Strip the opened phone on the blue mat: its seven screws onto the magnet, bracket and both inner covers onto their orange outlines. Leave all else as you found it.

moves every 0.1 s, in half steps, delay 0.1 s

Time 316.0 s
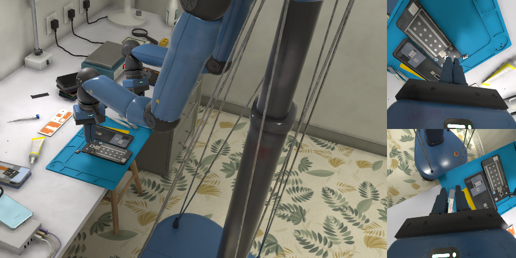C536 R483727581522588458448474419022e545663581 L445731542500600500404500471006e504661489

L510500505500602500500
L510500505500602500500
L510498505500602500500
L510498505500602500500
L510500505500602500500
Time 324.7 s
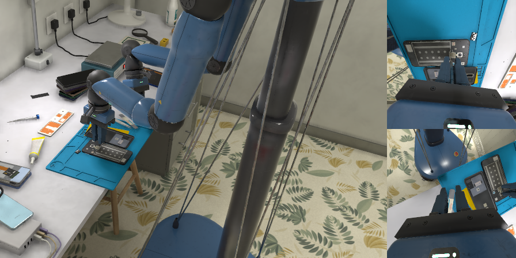C536 R483727581522588458448474419022e545663581 L452734546500600500419500558013e507661489

L502502500500610500500
L502502500500610500500
L500502500500612500500
L500502500500612500500
L500502500500604500500
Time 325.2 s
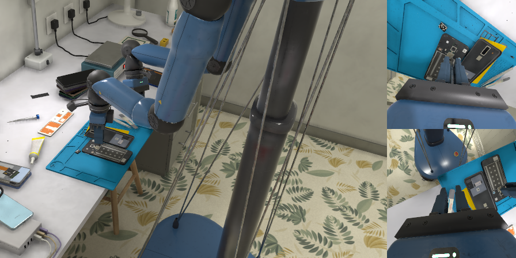C536 R483727581522588458448474419022e545663581 L452734546500600500509500600013e507661489

L500502498500564500500
hold
L502502500500504500500
L502502500500500500487
hold
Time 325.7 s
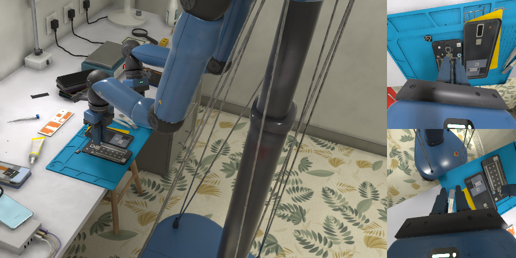C536 R483727581522588458448474419022e545663581 L452734546500600500556500583013e507661489

hold
hold
L500502500500492500500
L500502500500454500500
L500502500500412500500
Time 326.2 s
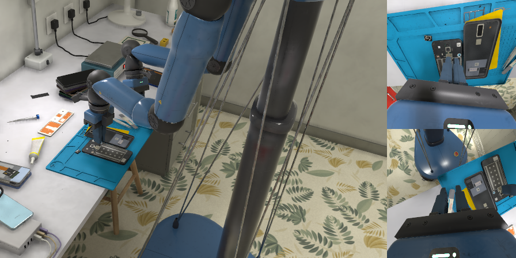C536 R483727581522588458448474419022e545663581 L452734546500600500554500584006e507661489

L500502500500394500500
L500502500500390500500
L500502500500388500500
L500502500500388500500
L500502500500388500500
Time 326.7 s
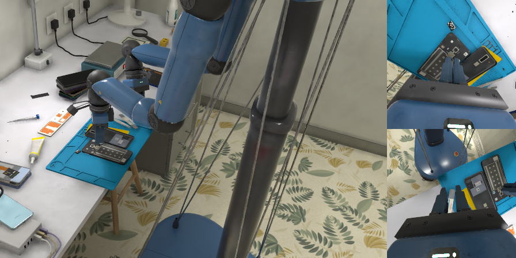C536 R483727581522588458448474419022e545663581 L452734546500600500464500593006e507661489

L500502500500388500500
L500502500500388500500
L500502500500390500500
L500502500500388500500
L500502500500388500500
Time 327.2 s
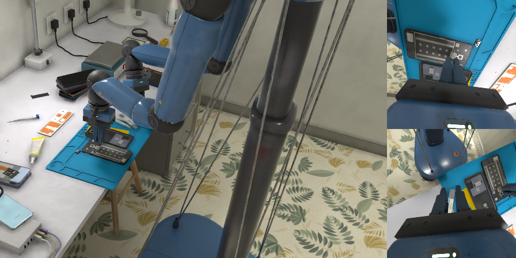C536 R483727581522588458448474419022e545663581 L452734546500600500401500516006e507661489

L500502500500390500500
L500502500500390500500
L500502500500388500500
L500502500500388500500
L500502500500388500500
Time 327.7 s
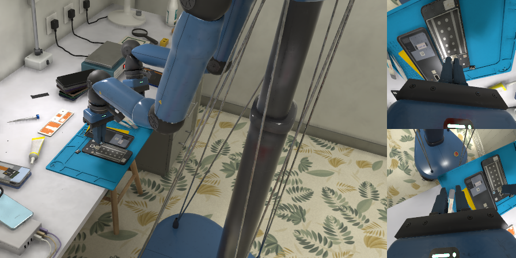C536 R483727581522588458448474419022e545663581 L452734546500600500437500422006e507661489

L500502500500388500500
L500502500500388500500
L500502500500388500500
L500502500500390500500
L500502500500390500500
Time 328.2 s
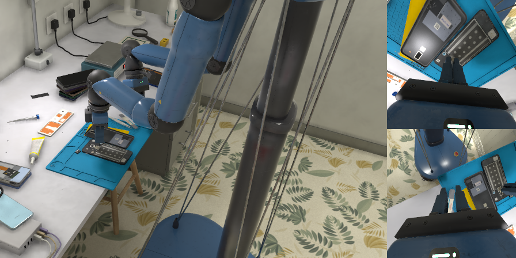C536 R483727581522588458448474419022e545663581 L452734546500600500536500407006e507661489

L500502500500388500500
L500502500500388500500
L500502500500388502500
L500502500500388502500
L500502500500390500500
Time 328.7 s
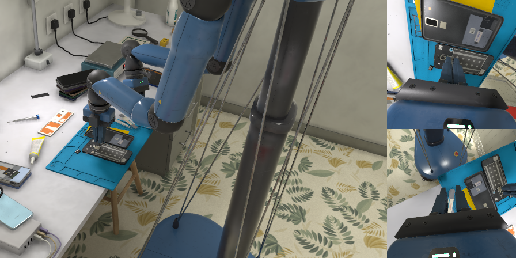C536 R483727581522588458448474419022e545663581 L452734546500600500599500484006e507661489

L500502500502396500500
L500502500500434500500
L500502500500476500500
hold
hold
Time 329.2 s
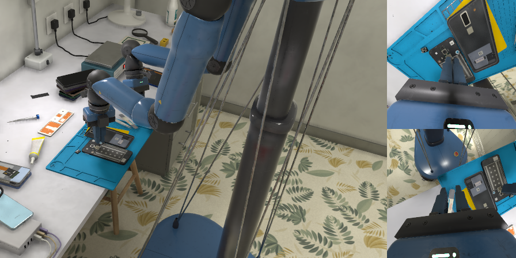C536 R483727581522588458448474419022e545663581 L452734546500600500586500551006e507661489

L500502500500500500510
L500502500500500500506
hold
hold
L502502500500524500500
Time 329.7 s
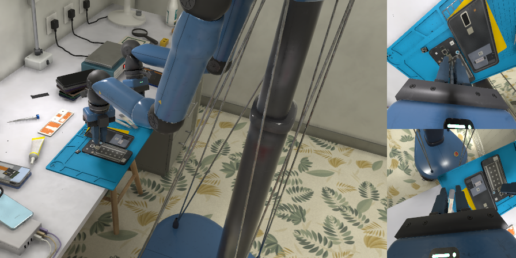C536 R483727581522588458448474419022e545663581 L452734546500600500586500552014e507661489

L502502500500568500500
L500502500500598500500
L500502500500610500500
L500502498500612500500
L500502498500610500500
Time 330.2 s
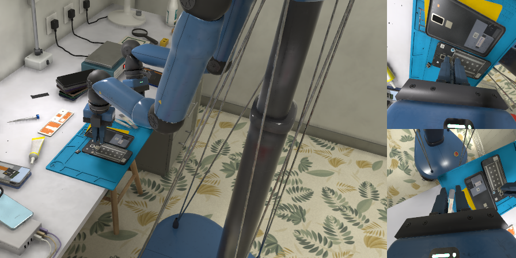C536 R483727581522588458448474419022e545663581 L452734546500600500598500479012e507661489

L500502500500610500500
L502502500500612500500
L502502500500612500500
L500502500500610500500
L500502500500610500500
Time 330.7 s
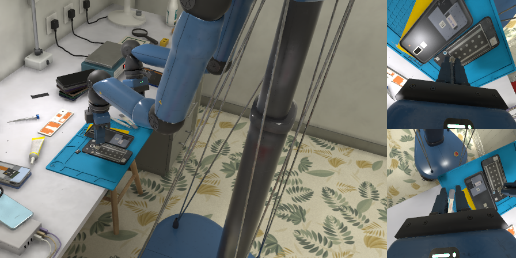C536 R483727581522588458448474419022e545663581 L452734546500600500531500405012e507661489

L500502498500610500500
L500502498500610500500
L502502500500610500500
L502502500498612500500
L500502500498612500500
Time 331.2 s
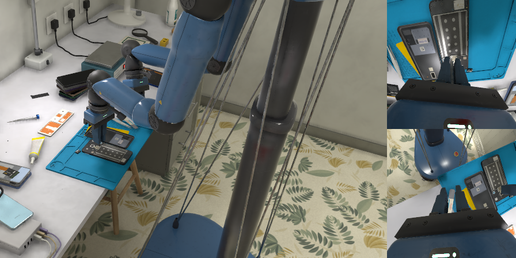C536 R483727581522588458448474419022e545663581 L452734546500600500434500425012e507661489

L500502500500610500500
L500502498500610500500
L500502498500612500500
L500502500500610500500
L502502500500610500500
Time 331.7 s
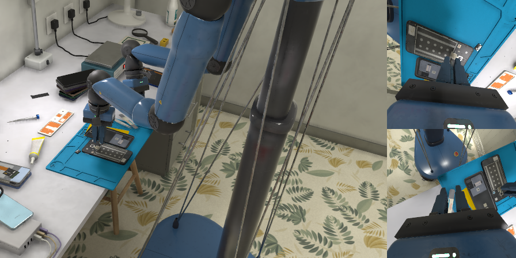C536 R483727581522588458448474419022e545663581 L452734546500600500402500520012e507661489

L502502500500610500500
L500502500498610500500
L500502498498612500500
L500502498500612500500
L500502500500610500500
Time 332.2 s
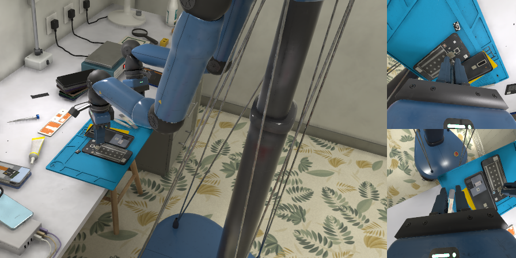C536 R483727581522588458448474419022e545663581 L452734546500600500479500598012e507661489

L502502500500610500500
L502502500500610500500
L500502498500586500500
L500502498500542500500
hold
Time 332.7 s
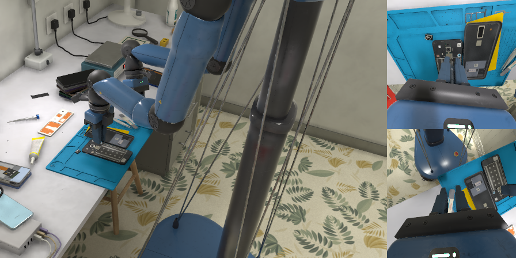C536 R483727581522588458448474419022e545663581 L452734546500600500554500584012e507661489

hold
L500502500500500500487
hold
hold
hold
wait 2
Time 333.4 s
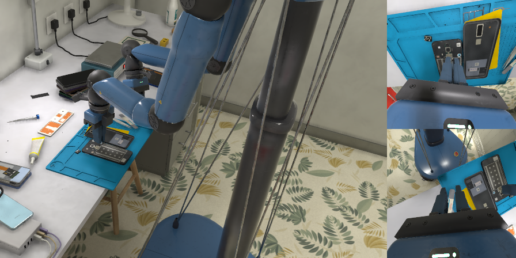C536 R483727581522588458448474419022e545663581 L452734546500600500556500583007e507661489

L500502500500474500500
L500502500500430500500
L500502500500400500500
L500502500500392500500
L500502500500390500500
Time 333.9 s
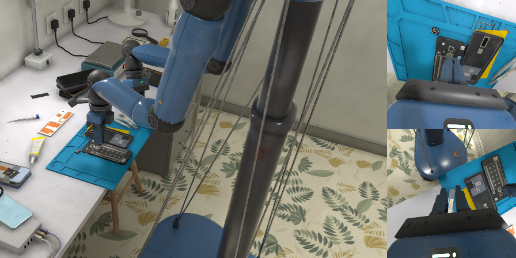C536 R483727581522588458448474419022e545663581 L452734546500600500515500599006e507661489

L500502500500388500500
L500502500500388500500
L500502500500388500500
L500502500500388500500
L500502500500388500500
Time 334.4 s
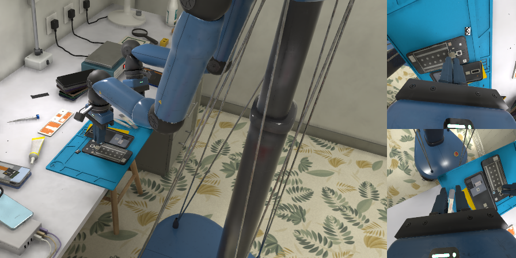C536 R483727581522588458448474419022e545663581 L452734546500600500422500563006e507661489

L500502500500390500500
L500502500500388500500
L500502500500388500500
L500502500500388500500
L500502500500388500500
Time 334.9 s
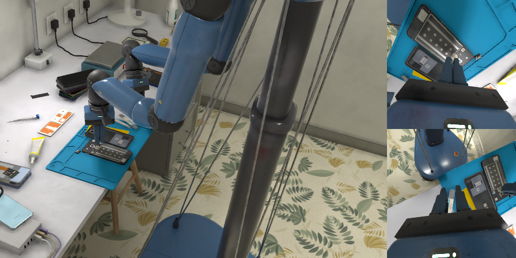C536 R483727581522588458448474419022e545663581 L452734546500600500407500464006e507661489

L500502500500388500500
L500502500500388500500
L500502500500390502500
L500502500500388502500
L500502500500388500500
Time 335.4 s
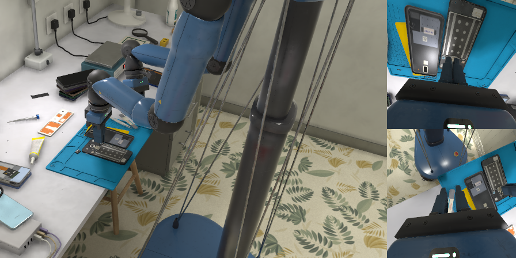C536 R483727581522588458448474419022e545663581 L452734546500600500484500401006e507661489

L500502500500388500500
L500502500500388500500
L500502500500388500500
L500502500500388500500
L500502498500388500500
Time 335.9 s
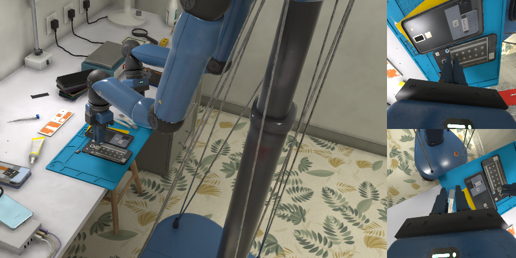C536 R483727581522588458448474419022e545663581 L452734546500600500577500437006e507661489

L500502498500390500500
L500502500500390502500
L500502500500388502500
L500502500500414500500
L500502500500458500500
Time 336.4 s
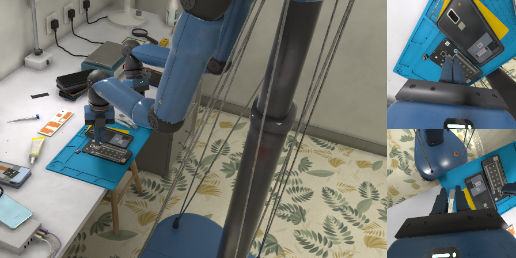C536 R483727581522588458448474419022e545663581 L452734546500600500591500543006e507661489

hold
hold
hold
L500502500500500500510
L500502500500500500506
hold
